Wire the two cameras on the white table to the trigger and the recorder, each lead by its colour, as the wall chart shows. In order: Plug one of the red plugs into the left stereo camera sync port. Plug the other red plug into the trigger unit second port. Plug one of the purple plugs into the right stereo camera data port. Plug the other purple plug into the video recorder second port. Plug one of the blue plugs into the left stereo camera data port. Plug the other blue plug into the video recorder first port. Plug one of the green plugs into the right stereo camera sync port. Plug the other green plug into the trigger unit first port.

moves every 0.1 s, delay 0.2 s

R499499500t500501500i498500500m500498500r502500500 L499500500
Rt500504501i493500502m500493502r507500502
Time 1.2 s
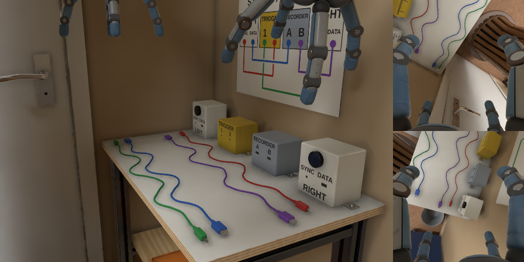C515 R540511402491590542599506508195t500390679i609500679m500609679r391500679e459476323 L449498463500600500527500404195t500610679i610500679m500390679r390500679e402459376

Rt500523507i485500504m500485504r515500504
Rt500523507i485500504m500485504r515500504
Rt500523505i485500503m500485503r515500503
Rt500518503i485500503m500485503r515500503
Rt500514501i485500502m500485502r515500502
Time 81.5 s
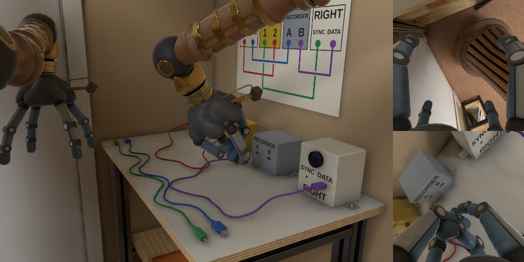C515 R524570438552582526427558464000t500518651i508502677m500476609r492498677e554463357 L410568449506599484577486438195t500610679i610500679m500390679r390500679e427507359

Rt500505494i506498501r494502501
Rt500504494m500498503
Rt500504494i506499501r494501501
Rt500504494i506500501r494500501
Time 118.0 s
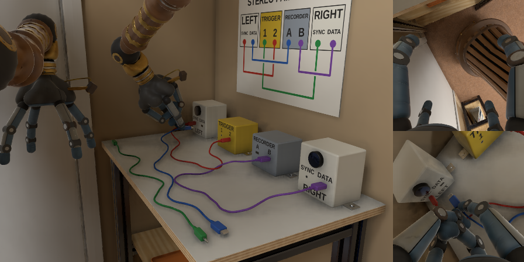C515 R484570517551582526427557463000t500518650i511501679m500476609r491501678e495461420 L410569450506599484577486438195t500610679i610500679m500390679r390500679e427508359

hold
hold
R502499500
R504499501500501499500
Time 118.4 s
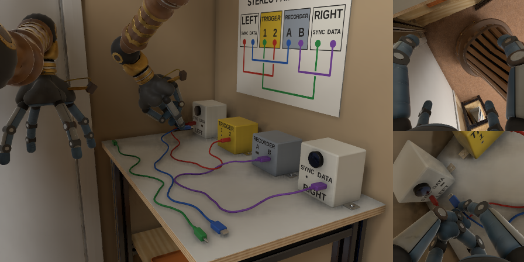C515 R484569517551582526427557463000t500519650i511501679m500476609r491501678e494460421 L410569450506599484577486438195t500610679i610500679m500390679r390500679e427507359

R507499503
R510499504501501500500
R511499505501501500500
R511500505
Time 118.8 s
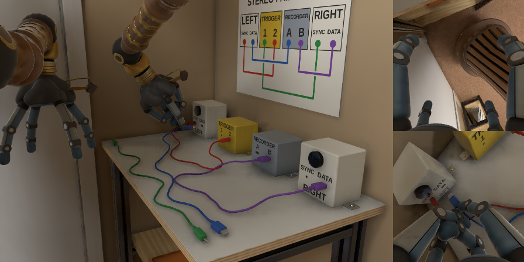C515 R487569519552582525427557463000t500519651i511501679m500476609r491501678e493460421 L410569450506599484577486438195t500610679i610500679m500390679r390500679e427507359

R509500503
R507499502
R505498501
R503499501
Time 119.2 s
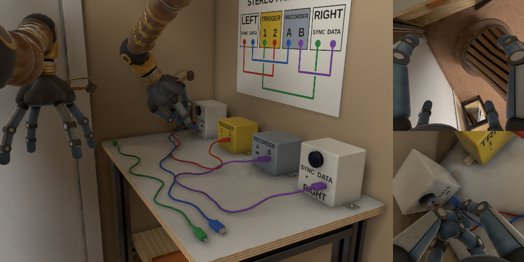C515 R491570521552582525427558464000t500518650i511501679m500476609r491501678e493461421 L410569450506599484577486438195t500610679i610500679m500390679r390500679e427507359

R503499500
hold
hold
hold
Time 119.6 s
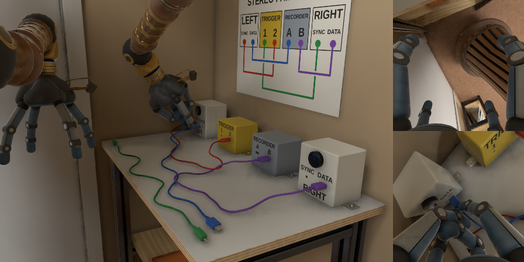C515 R492570522552582525427558464000t500519650i511502679m500476609r491502678e493461421 L410568450506599484577486438195t500610679i610500679m500390679r390500679e427507359

R502499499
R503499500
R504499500
R504499500
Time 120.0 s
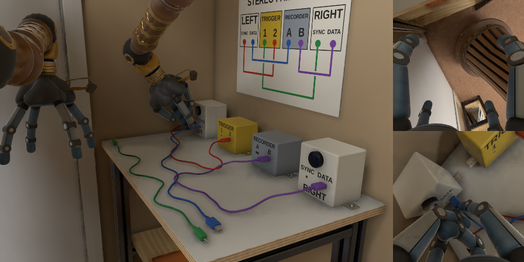C515 R493570522552582525427558464000t500519651i511503679m500476609r491503678e493461421 L410569450506599484577486438195t500610679i610500679m500390679r390500679e427507359

R505499500
R505499500
R505499500
R505500500
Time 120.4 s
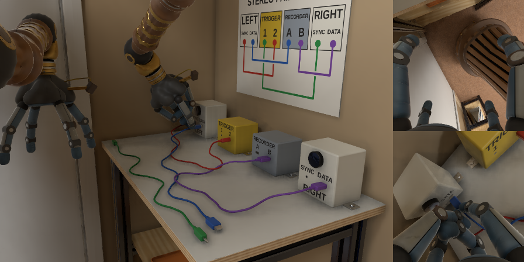C515 R493570522552582525427557464000t500519650i512504679m500476609r491504678e493461420 L410568450506599484577486438195t500610679i610500679m500390679r390500679e427507359

R505500500t500504494i492494495r505494497
R505499500501501499500i489490493r508490495
R506499501i487490493r510491494
Ri487491492r512491492
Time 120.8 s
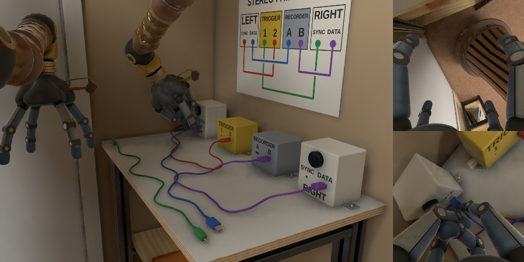C515 R494570522552582525426557464000t500519649i511504679m500476609r491504678e493461420 L410568450506599484577486438195t500610679i610500679m500390679r390500679e427507359

Rt500504496i487491492r513491492
R506499500t500504497i487491492
hold
hold
